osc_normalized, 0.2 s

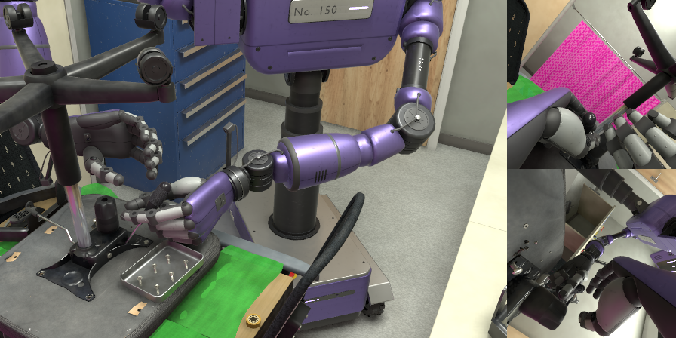R 506 -633 913, 96 27 0, -27 96 0, 54, tips 26 42 217, 37 122 219, 7 122 219, -22 123 213, -48 126 191. L 543 -644 836, -26 -96 -14, -97 26 0, 0, tips 26 -67 215, 28 -106 220, 12 -80 106, -17 -76 95, -40 -75 86. Camera 1647 -705 1605, -81 26 -52, 29 96 2

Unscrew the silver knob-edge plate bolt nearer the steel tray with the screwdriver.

[0.000, 0.000, 0.000, 0.000, 0.000, 0.000, 0.36, 0.000, 0.000, 0.000, 0.000, 0.000, 0.000, 0.000, 0.000, 0.000, 0.000, 0.000, 0.000, 0.000, 0.000, 0.000, 0.000, 0.000, 0.000, 0.000, 0.000, 0.000, 1.00, 0.014, -0.111, -0.034, 0.018, 0.104, -0.037, 0.000, 0.010, 0.037, 0.001, 0.015, 0.031, 0.009, 0.013, 0.024]
